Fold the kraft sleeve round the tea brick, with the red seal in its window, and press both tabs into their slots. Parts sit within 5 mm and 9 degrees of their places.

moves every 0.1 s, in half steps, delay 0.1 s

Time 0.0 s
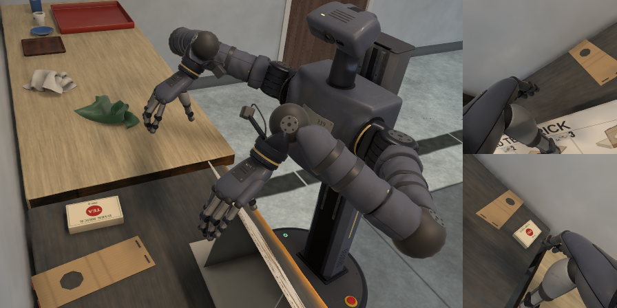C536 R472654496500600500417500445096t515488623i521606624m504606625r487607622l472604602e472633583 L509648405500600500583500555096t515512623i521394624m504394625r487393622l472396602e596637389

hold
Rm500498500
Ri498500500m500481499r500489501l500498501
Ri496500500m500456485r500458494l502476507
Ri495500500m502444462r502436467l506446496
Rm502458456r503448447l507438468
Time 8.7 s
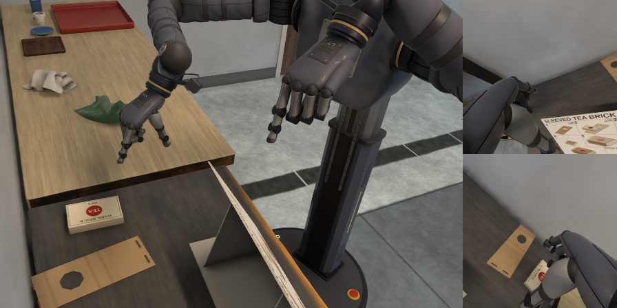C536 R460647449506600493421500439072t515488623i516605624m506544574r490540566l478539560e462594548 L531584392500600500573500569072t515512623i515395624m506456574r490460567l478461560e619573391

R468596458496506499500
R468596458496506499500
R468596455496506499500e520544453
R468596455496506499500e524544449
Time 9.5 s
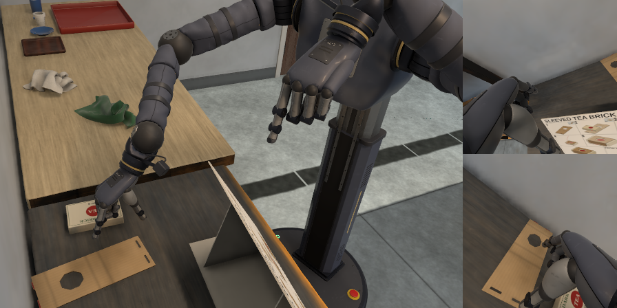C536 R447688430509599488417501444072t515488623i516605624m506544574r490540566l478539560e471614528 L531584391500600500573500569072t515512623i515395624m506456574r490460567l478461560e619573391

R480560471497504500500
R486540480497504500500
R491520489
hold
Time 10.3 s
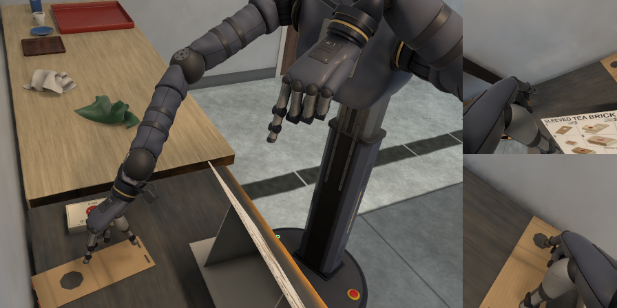C536 R443701424509598485416500446072t515488623i516605624m506544574r490540566l478539560e480622516 L531584392500600500573500569072t515512623i515395624m506456574r490460567l478461560e619573391

R500542497
R499536499
R500530500
R503522503
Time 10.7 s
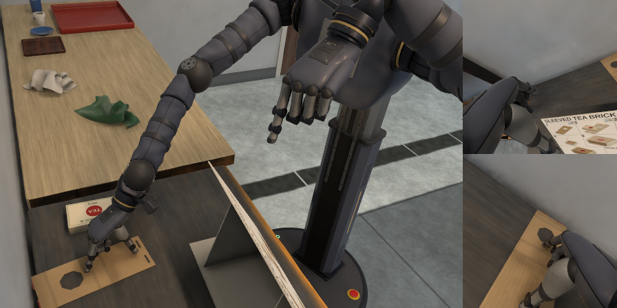C536 R443709424509598485416500446072t515488623i516605624m506544574r490540566l478539560e485626512 L531584391500600500573500569072t515512623i515395624m506456574r490460567l478461560e619573391

R509512516500496500500
R520510534500492500500
R530510551500490500500e454498576
R536510562500490500500
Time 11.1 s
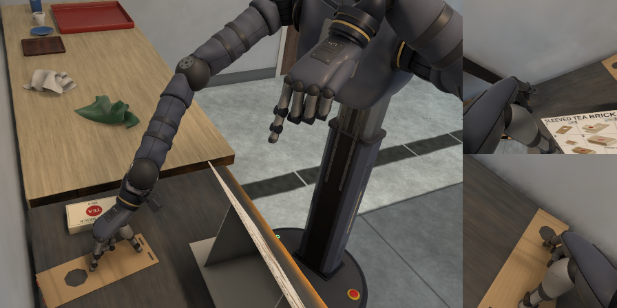C536 R445710427510598485418500443072t517488623i516606623m506544574r490540566l478539560e484627516 L532584391500600500573500569072t515512623i515395624m506456574r490460567l478461560e619573391

R542510570500488500500t497499499i499499500
R547510571503486500500t496499499
R547512571503484500500
R545512572500484500500t495500500i500498501e482498578
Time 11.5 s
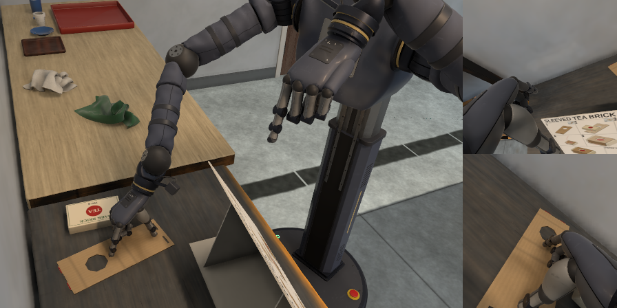C536 R454710441511599487423500436072t517488623i515607623m506544574r490540566l478539560e475626533 L532584392500600500573500569072t515512623i515395624m506456574r490460567l478461560e619573391

R547510574500486500500e485496575
R547510574500486500500
R545512572500486500500t496499499
R545512572500486500500
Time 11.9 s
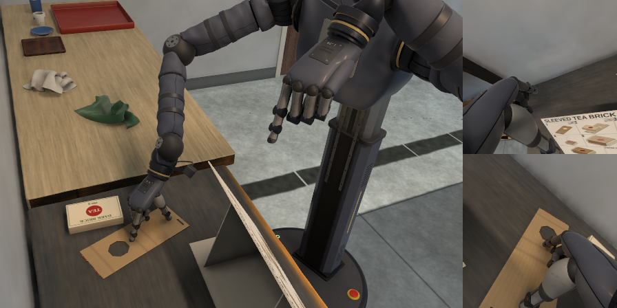C536 R463710455512598488430500429072t515488623i515606623m506544574r490540566l478539560e472625548 L531584392500600500573500569072t515512623i515395624m506456574r490460567l478461560e619573391

R545510572500484500500i500497501
R545510572500484500500
R541510566500488500500t497499500e503492554
R536510556500490500500
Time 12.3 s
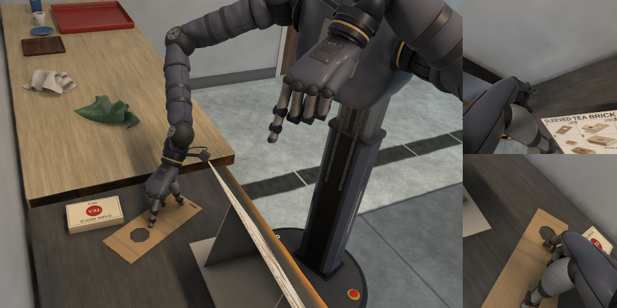C536 R472710469513598489438499422072t514488623i515606624m506544574r490540566l478539560e472624562 L531584391500600500573500569072t515512623i515395624m506456574r490460567l478461560e619573391

R530510545501492499500t499499500
R523508537503492500500
R513496522
R506478511t500498500
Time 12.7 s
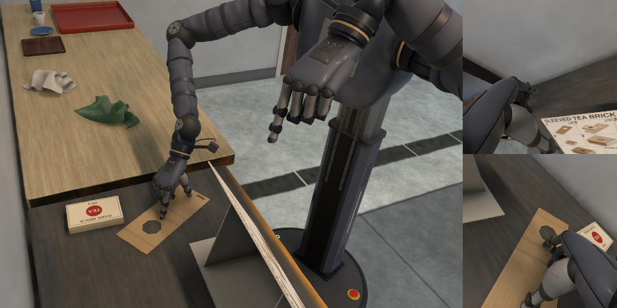C536 R477710477514599490442500418071t513488623i515606624m506544574r490540566l478539560e472622570 L531584391500600500573500569072t515512623i515395624m506456574r490460567l478461560e619573391

R502460504
R500452500t502500500i500501500
R500458500
R500468500i500502500
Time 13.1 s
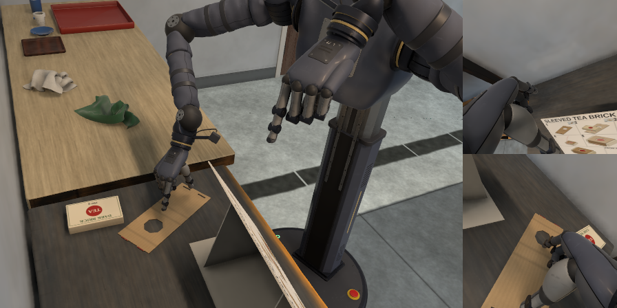C536 R478702477514599490442500418072t514487622i515605624m506544574r490540566l478539560e471618573 L531584392500600500573500569072t515512623i515395624m506456574r490460567l478461560e619573391

R500484500
hold
hold
hold
hold
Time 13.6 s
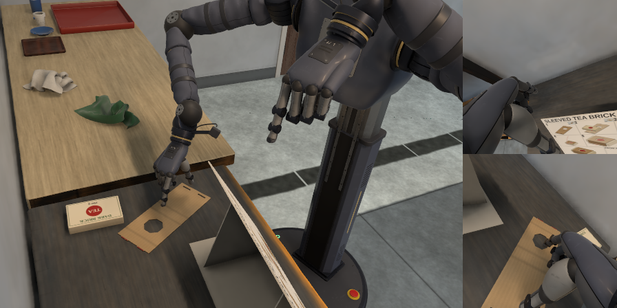C536 R478699477514599491442500418072t515487623i515606623m506544574r490540566l478539560e470616574 L531584392500600500573500569072t515512623i515395624m506456574r490460567l478461560e619573391

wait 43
R509478505499494504500
R516454512499488507500
R525432517501484511500e493462523
R528422520504480514500e492454525
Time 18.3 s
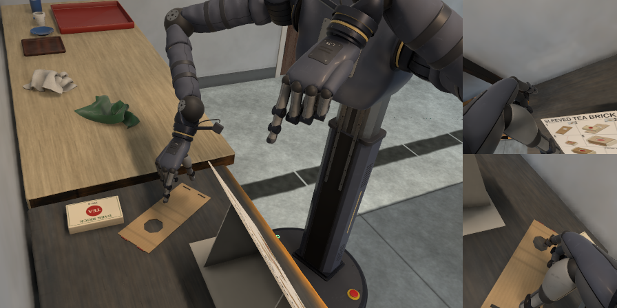C536 R479694478512599491446498416072t515487623i515606623m506544574r490540566l478539560e470614576 L531584391500600500573500569072t515512623i515395624m506456574r490460567l478461560e619573391

R518422516504474517500e493452523
R500432508502470518500
R474460499504470520500
R450486487504470520500
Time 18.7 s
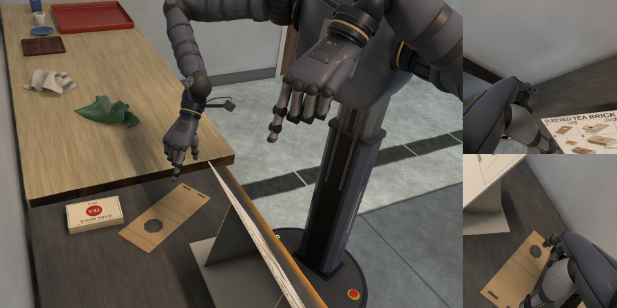C536 R482678482501600493462494408072t515487623i515606623m506544574r490540566l478539560e468605581 L531584392500600500573500569072t515512623i515395624m506456574r490460567l478461560e619573391

R426510477502468518500
R413524471501468520500
R407532469503470521500
R407532469503470521500e483480447
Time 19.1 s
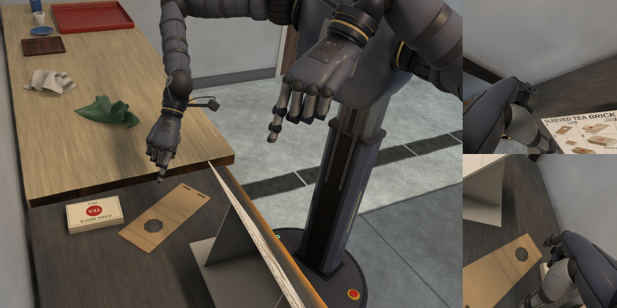C536 R467679478488599494485492401072t515487623i515606623m506544574r490540566l478539560e467601577 L531584392500600500573500569072t515512623i515395624m506456574r490460567l478461560e619573391

R409532470503470521500e480470432
R413530471501470520500e483460426
R432522477501478514500
R455512484501486511500
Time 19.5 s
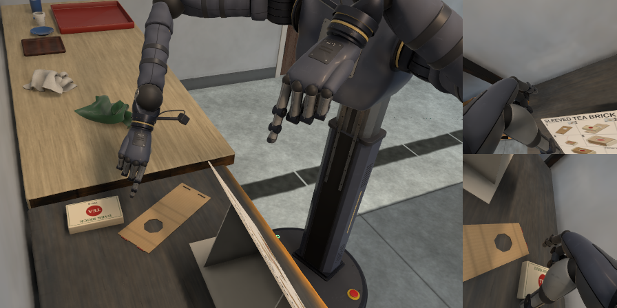C536 R448686471475596492509494401072t515487623i515606623m506544574r490540566l478539560e463595563 L531584392500600500573500569072t515512623i515395624m506456574r490460567l478461560e619573391

R467510489500490508500
R468510491500490508500
R464508489500490508500e503470433
R462510488502488507500e503496454
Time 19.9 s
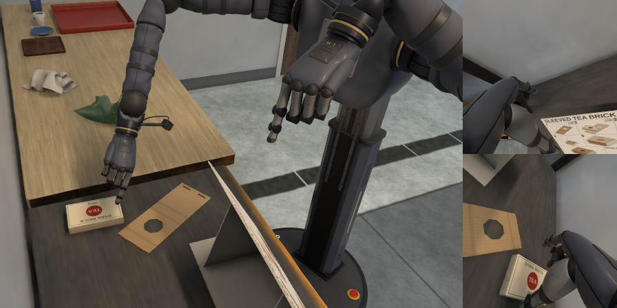C536 R439689468469594489518495402072t515487623i515606623m506544574r490540566l478539560e462586549 L531584392500600500573500569072t515512623i515395624m506456574r490460567l478461560e619573391

R451516486502484510500e505520464 Le500502500
R444522485502482513500e508530464
R451520486503484511500e506534463
R462514488502488510500
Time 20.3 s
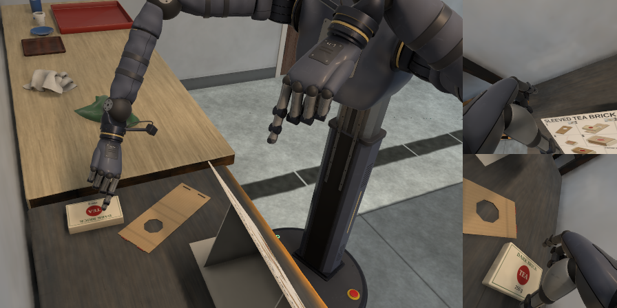C536 R428692465463592487529498404072t515487623i515606623m506544574r490540566l478539560e463589539 L531584391500600500573500569072t515512623i515395624m506456574r490460567l478461560e619573391

R480508493500492506500
hold
R500498500
hold
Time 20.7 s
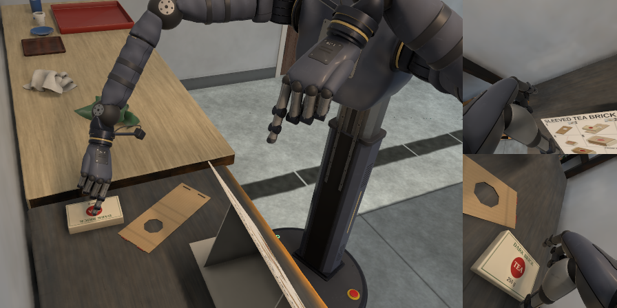C536 R423694463461591485536500407072t515487623i515606623m506544574r490540566l478539560e464592535 L531584391500600500573500569072t515512623i515395624m506456574r490460567l478461560e619573391

hold
hold
hold
R500500500
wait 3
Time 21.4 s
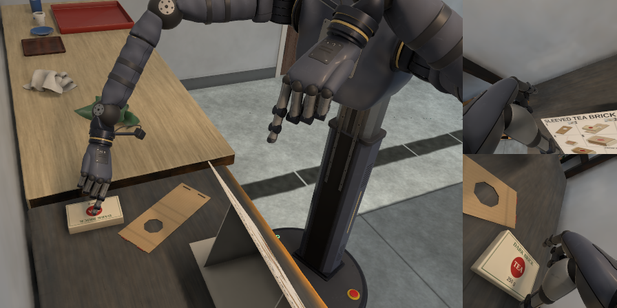C536 R423694463461591485536500407072t515487623i515606623m506544574r490540566l478539560e464592535 L531584392500600500573500569072t515512623i515395624m506456574r490460567l478461560e619573391

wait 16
R500522500
R503544500e506546500
R504556501e509558502
R500552503e510556501
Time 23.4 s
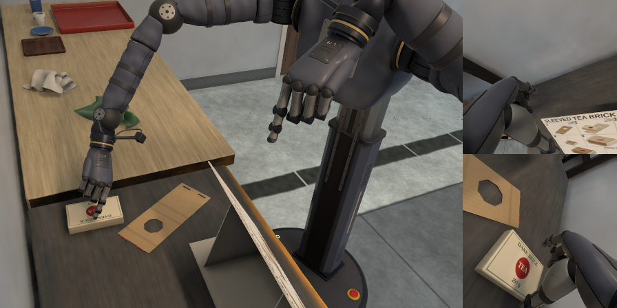C536 R424698463461591485536500407072t515487623i515606623m506544574r490540566l478539560e465597535 L531584392500600500573500569072t515512623i515395624m506456574r490460567l478461560e619573391

R500544500e511550499
R500534500e510542501
R500520500
hold
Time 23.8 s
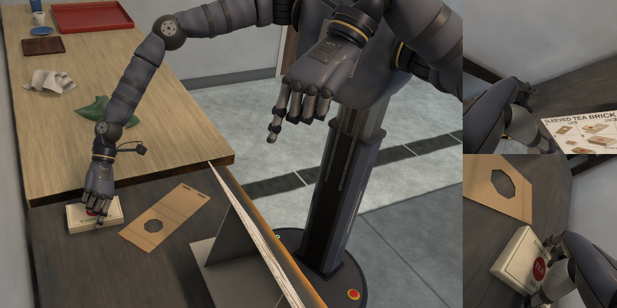C536 R423707463461591485535500407072t515487623i515606623m506544574r490540566l478539560e467608535 L531584392500600500573500569072t515512623i515395624m506456574r490460567l478461560e619573391

hold
Rt500510502i500490502
Rt500511502i500488502
hold
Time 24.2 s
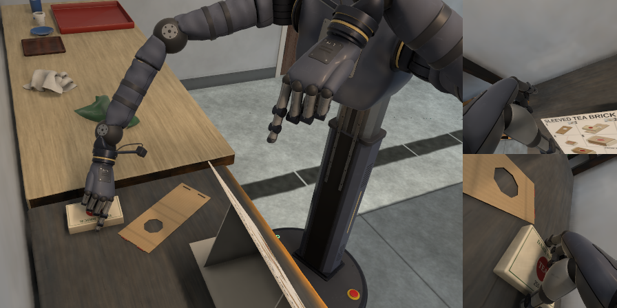C536 R423709463461591485536500407065t515492624i515601625m506544574r490540566l478539560e467609535 L531584392500600500573500569072t515512623i515395624m506456574r490460567l478461560e619573391

Rt500508502i500491502
Rt501526502i501473502m500500497r500501498l501501498
Rt502543499i503457498r500500497
Rt502547497i503454496m500500497l501501497
Rm500500497r500500497
